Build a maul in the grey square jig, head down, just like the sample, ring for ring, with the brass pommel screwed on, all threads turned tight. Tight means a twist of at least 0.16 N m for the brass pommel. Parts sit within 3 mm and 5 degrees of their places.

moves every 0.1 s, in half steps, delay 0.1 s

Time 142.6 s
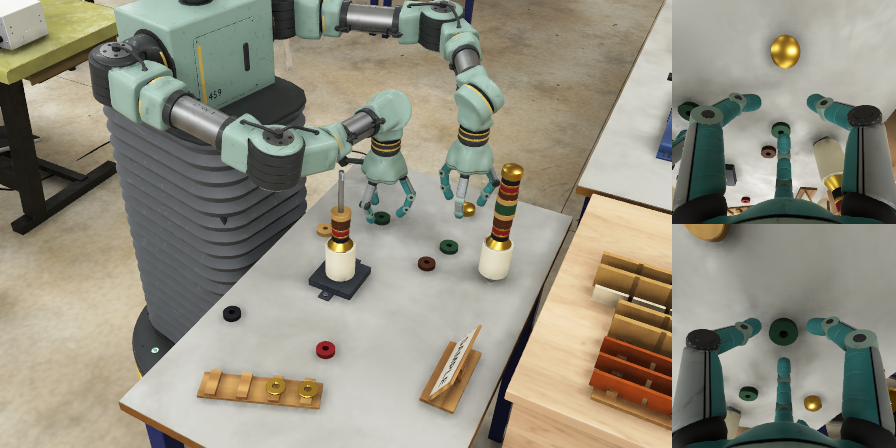C537 R527714544500600500565500576059t500463646i533519646m467519646e475651497 L569704538500600500599500517060t500538647i532481646m467481646e558635607

R496518499
R498520500t500502500i497498500m503498500
R498514500t500508498i490494497m510494497
Rt500502500i497498500m503498500
Rt500499501i501501501m499501501
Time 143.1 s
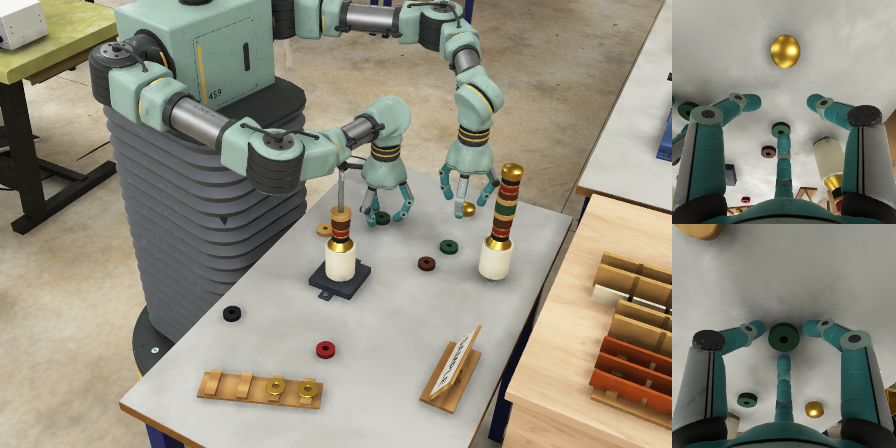C537 R527717544500600500565500576042t500471646i525514645m475514645e475654498 L569704538500600500599500517060t500538647i532481646m467481646e558635607

Rt500496501
hold
Rt500505500i497498500m503498500
R498500500t500505500i496497500m504497500
Rt500505500
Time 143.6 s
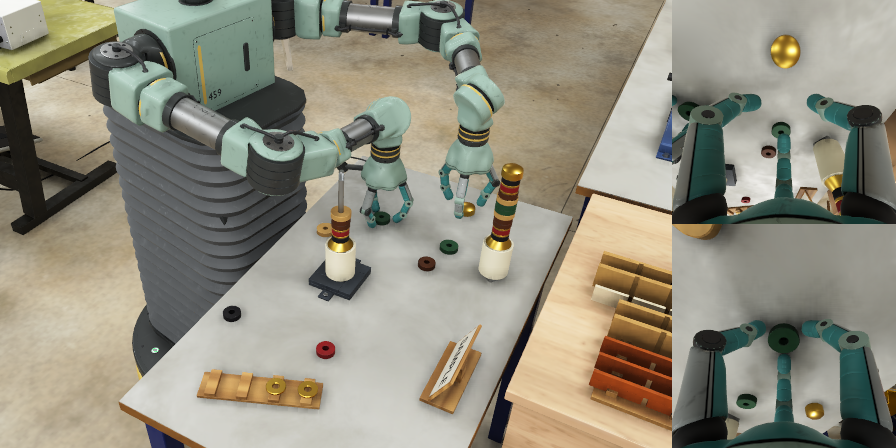C537 R527717544500600500565500576044t500470647i526515647m474515647e475654497 L569704538500600500599500517060t500538647i532481646m467481646e558635607

Rt500504500i496497500m504497500
R496502499t500503499i496497499m504498499
Rt500511496i485492494m514492494
R496498499t500518492i478487488m522487488
R496486497
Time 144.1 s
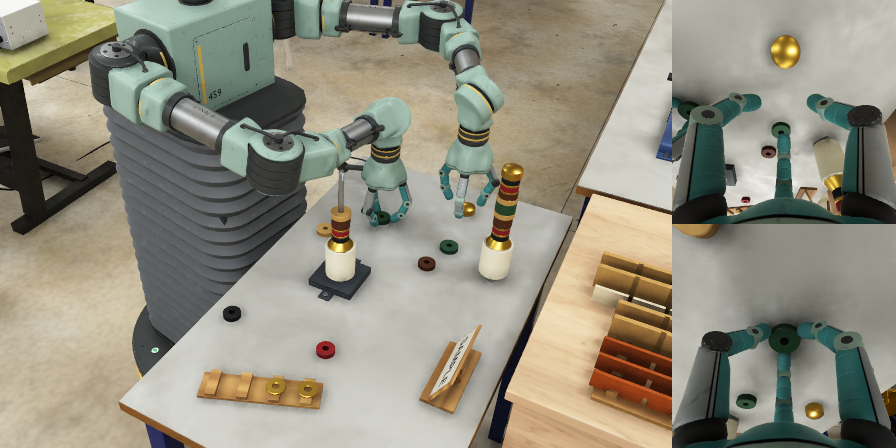C537 R527718544500600500564500576033t500476646i521512646m478512646e475654497 L569704538500600500599500517060t500538647i532481646m467481646e558635607

R495468495t500516493i481489490m520489490
R491442484t500515494i482489491m519490491
R485420473
R478400457t500514494i483489491m519491491
R472386448m518491491
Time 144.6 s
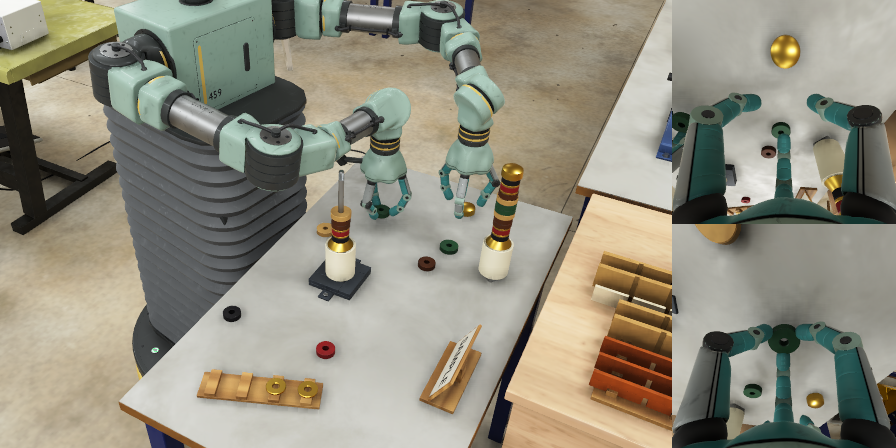C537 R526708541500600500565500576032t500477646i520512645m479511646e473646493 L569704538500600500599500517060t500538647i532481646m467481646e558635607

R469380441t500513494i484490492m518491492
R467378439
R468380437m517491492
R466382434t500513495
R465382432
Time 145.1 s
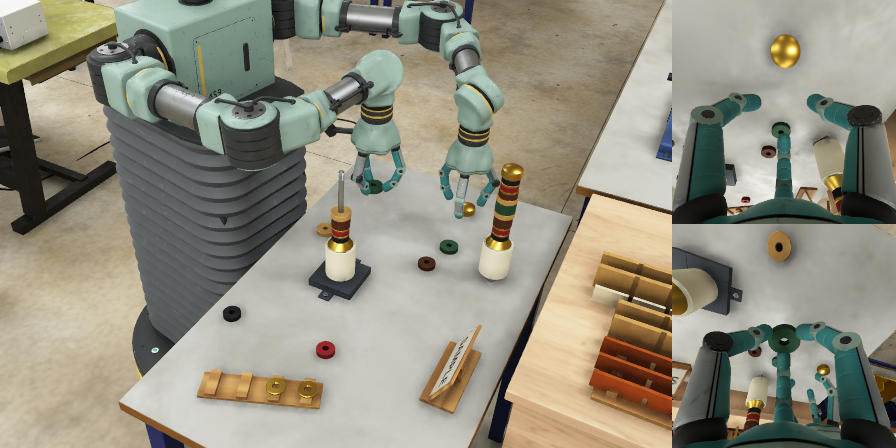C537 R520683528500600500565500576032t500477646i520512645m479512646e465628483 L569704538500600500599500517060t500538647i532481646m467481646e558635607

R463384428
R462386425
R460390423i485490493
R459394420
R459398419t500512495i486490493m516492493
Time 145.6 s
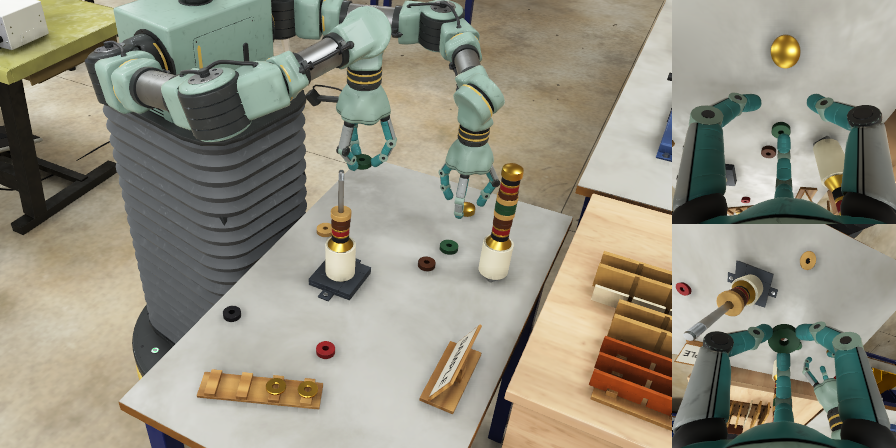C537 R512659513500600500564500576032t500477646i521512646m479512646e452611475 L569704538500600500599500517060t500538647i532481646m467481646e558635607

R461412421
R463428430
R471458449i486491493m515492493
R482480468
R491496486
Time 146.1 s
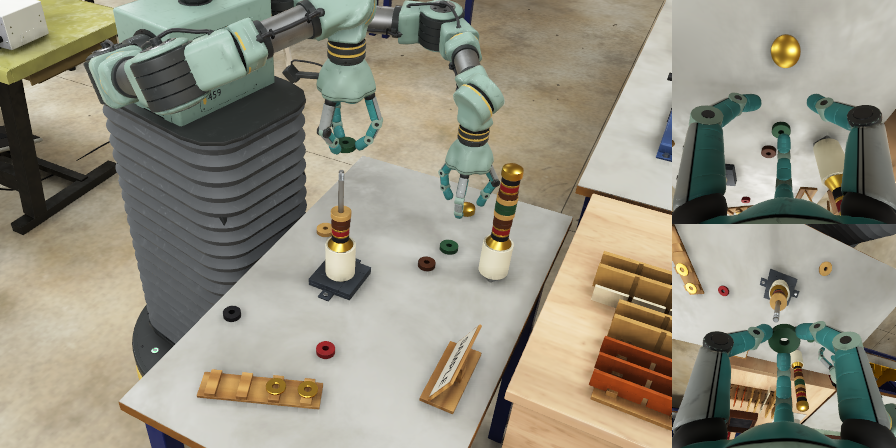C537 R505644498500600500565499576032t500477646i521512646m479512646e441601472 L569704538500600500599500517060t500538647i532481646m467481646e558635607

hold
R498500500
hold
hold
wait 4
R495514503 L492498490
